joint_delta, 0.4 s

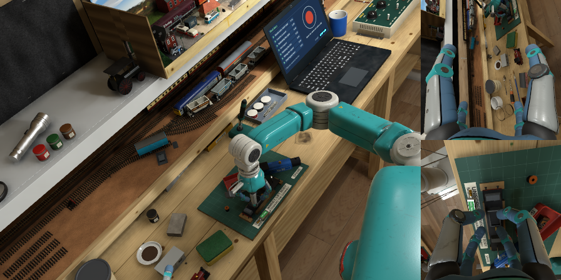R joints 70 51 -55 103 -96 100 -48, 458 -203 68, 1 0 -100, 39 -92 0, 31, tips 0 -22 123, 21 0 123, 0 22 123, -22 0 123. L joints 52 70 0 107 -68 81 -125, 446 269 347, 39 -76 -52, -91 -24 -34, 126, tips 0 73 123, 73 0 123, 0 -73 123, -73 0 123. Torso joints 439. Base. Camera 84 495 1090, 41 -60 -68, -90 -38 -20

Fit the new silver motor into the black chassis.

R493484492563499498527501t500500501i500500500m500500500r499500500 B500500500
